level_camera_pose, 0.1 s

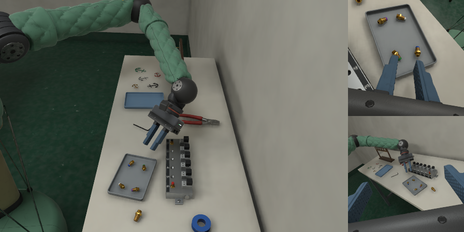R -356 336 261, 64 19 74, 74 9 -67, 110. L -45 682 705, -50 69 -52, -72 0 70, 25. Camera 1563, 3 62 78, 100 -5 0
R411584315564519574574509433110 L489671426450569448428500570025

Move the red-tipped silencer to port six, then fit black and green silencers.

R411584315565519574574509433110 L488671426454568442421500562025
